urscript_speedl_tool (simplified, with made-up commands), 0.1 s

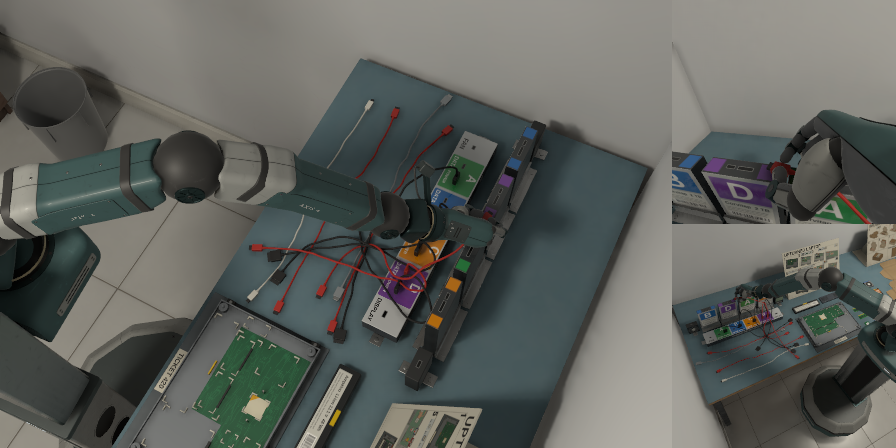R 184 1272 636, 41 72 56, 81 0 -59, 3, tips 18 33 107, 18 58 109, 6 45 62. Base. Camera 1431, -7 89 45, 100 7 0

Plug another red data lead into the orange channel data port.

speedl(in_tool([-0.017, 0.002, 0.029, -0.11, 0.26, 0.08]), a=5)
rq_move(255)
set_thumb([0.000, -0.010, 0.010])
set_index([0.000, 0.000, 0.000])
set_middle([0.000, 0.000, 0.016])
set_base([0.000, 0.000, 0.00])
